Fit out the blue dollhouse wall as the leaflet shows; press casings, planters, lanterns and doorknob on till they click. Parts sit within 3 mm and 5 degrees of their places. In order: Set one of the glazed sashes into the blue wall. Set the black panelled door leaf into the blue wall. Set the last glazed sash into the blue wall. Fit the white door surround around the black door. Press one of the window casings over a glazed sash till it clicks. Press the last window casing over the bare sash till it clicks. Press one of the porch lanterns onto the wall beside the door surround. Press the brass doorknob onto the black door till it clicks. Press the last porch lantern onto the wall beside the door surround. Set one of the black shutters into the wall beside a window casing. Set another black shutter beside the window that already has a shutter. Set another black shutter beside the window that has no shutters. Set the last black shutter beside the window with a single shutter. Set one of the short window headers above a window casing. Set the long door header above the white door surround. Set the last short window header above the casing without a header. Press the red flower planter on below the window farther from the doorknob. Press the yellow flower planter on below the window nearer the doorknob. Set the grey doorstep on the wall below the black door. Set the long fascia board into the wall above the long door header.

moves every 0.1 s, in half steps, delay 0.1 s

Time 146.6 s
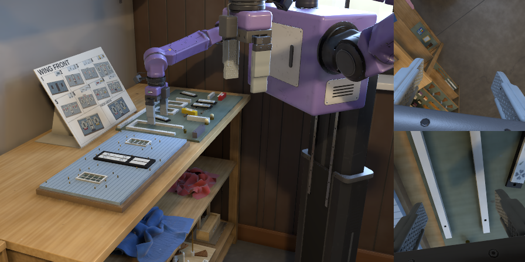C522 R464640626500600500537500593094e531564672 L523555443500600500539500408094e603516425

R500542500e482490498
R500532500e484492497
R500518500
hold
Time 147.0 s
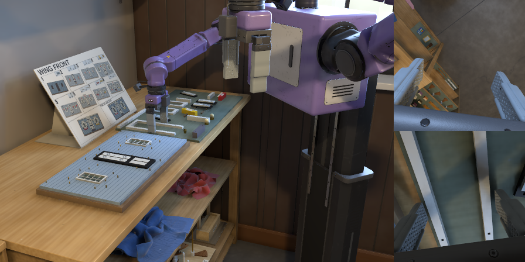C522 R464648626500600500536500593094e528563671 L522555443500600500539500408094e603516425

R500500500
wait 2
R500500500500500500460
R500500500500500500460
R500500500500500500460
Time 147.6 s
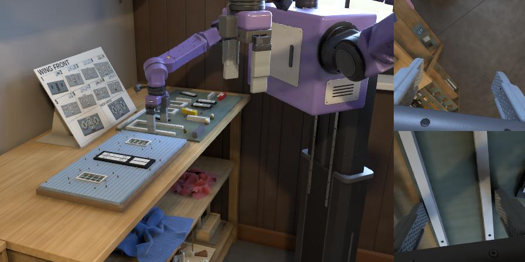C522 R464648626500600500536500593083e528563671 L522555443500600500539500408094e603516425

R500500500500500500490
R500490500500500500490
R500470500500500500490
R498448488
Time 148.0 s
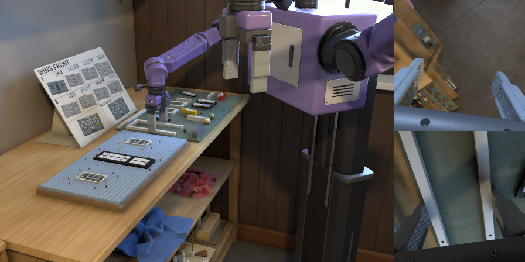C522 R464646626500600500536500593083e529563671 L522555443500600500539500408094e603516425

R494434466
R488438436
R480454407
R475476388
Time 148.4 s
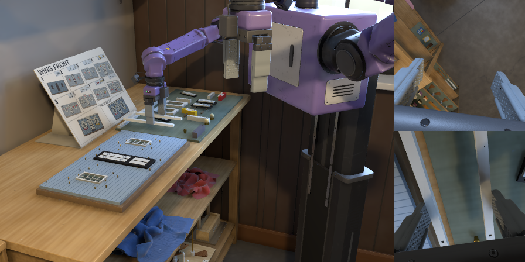C522 R462637619500600500536500593083e527562671 L523555443500600500539500408094e603516425

R471490379
R473496376
R475498375
R475500375
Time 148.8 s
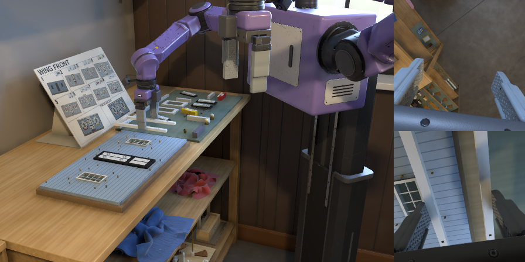C522 R457634598500600501536499593083e506551663 L522555443500600500539500408094e603516425

R475500375e402466399
R475500375
R475500375
R475502375
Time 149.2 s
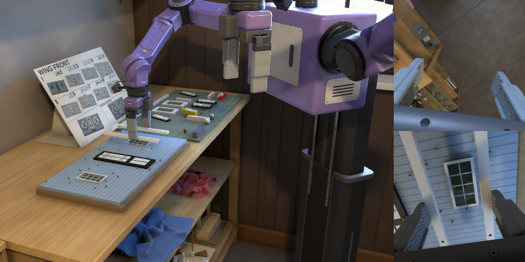C522 R453634577500600501536499593083e488543646 L522555443500600500539500408094e603515425

R474504380
R477510389
R479518406
R484528427
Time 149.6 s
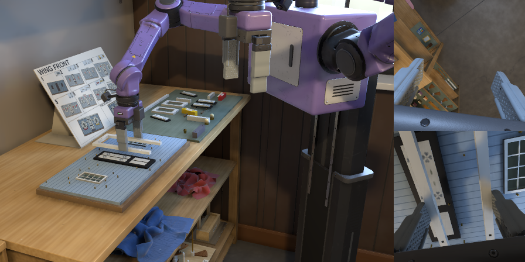C522 R448636554500600501536499593083e476543623 L522555443500600500539500408094e603515425

R488534455
R494530477
hold
hold
